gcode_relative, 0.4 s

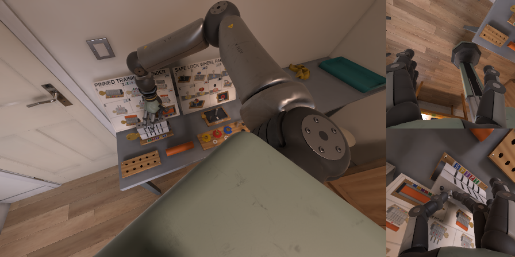R 565 -196 140, 1 1 -100, -34 94 0, 5, tips 0 -13 145, 23 78 145, 0 10 146, -23 81 144. L 454 322 430, 0 0 -100, 0 -100 0, 126, tips 0 76 145, 23 -74 147, 0 -74 147, -23 -74 147. Base. Head -41 56. Camera 109 -47 689, 42 -37 -83, -66 -75 0

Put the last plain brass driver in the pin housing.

T1 G91 G1 X-0.3 Y0.4 Z1.1 A0.0 B0.0 C0.0 S8.0
T1 M100 (thumb) 0.0 -8.9 3.9
T1 M100 (middle) 0.0 13.2 5.1
